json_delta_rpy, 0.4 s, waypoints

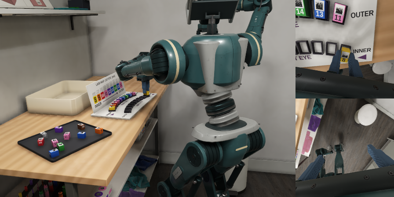R 416 -296 1136, 0 0 -100, 0 -100 0, 110. L 558 55 869, 0 0 -100, 40 -92 0, 19. Base. Camera -886 775 1314, 85 -43 -29, -46 -89 -4

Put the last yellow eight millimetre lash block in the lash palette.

{"right": {"position": {"x": -0.1, "y": 0.0, "z": 0.1}}, "left": {"position": {"x": 0.0, "y": 0.0, "z": -12.0}, "rotation": {"roll": -0.1, "pitch": -0.1, "yaw": -0.6}, "grip": 0.14}}
